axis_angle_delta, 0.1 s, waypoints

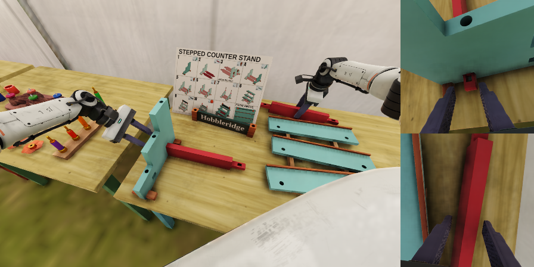R 484 -723 46, 17 -19 -97, 67 -70 25, 54. L 562 6 57, -18 -58 -79, -76 59 -26, 42. Base. Head -23 48. Camera 143 -31 524, 61 -26 -75, -39 -92 0

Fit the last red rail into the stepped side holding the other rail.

right position: 0.3 -0.2 -1.3; rotation: 0.05 -0.41 0.91 0.8
left position: 0.0 0.0 0.0
base: 0.0 0.0 0.0
head: -0.3 0.0
